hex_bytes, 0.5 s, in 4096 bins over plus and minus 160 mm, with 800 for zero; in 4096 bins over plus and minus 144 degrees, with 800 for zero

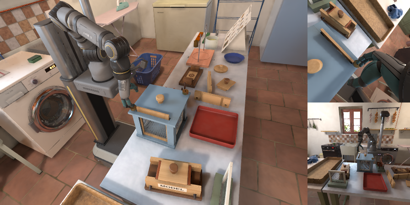R -123 429 510, 22 85 49, -36 53 -77, 50, tips 12 8 105, 20 71 105, 5 71 105. Base. Camera 659, -7 67 74, 100 10 0

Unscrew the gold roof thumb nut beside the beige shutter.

8BD8317E48009299D85FF800800800800800800800800800800800800
